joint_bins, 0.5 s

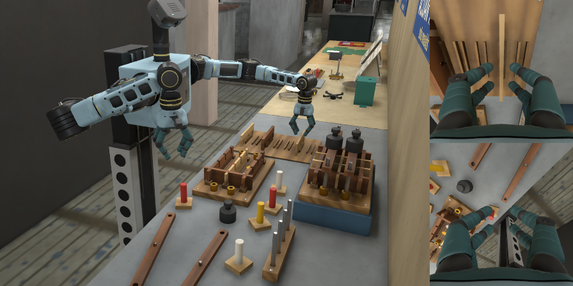R joints 110 100 -83 129 -75 112 -10, 306 -387 243, 1 1 -100, -74 -67 -2, 28, tips 19 -22 131, 19 22 131, -19 22 131, -19 -22 131. L joints 79 52 -80 76 -97 90 24, 548 336 84, -1 0 -100, 100 0 -1, 26, tips 19 21 132, 19 -21 131, -19 -21 131, -19 21 131. Torso joints 684. Base. Camera 797 -1253 693, -36 85 -39, 92 39 0

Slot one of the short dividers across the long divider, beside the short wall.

81 164 154 99 111 113 116 63 128 128 128 128 128 128 128 128 128 128 128 128 128 129 127 129 128 126 129 60 128 128 128 128 128 128 128 128 128 128 128 128 129 128 128 128
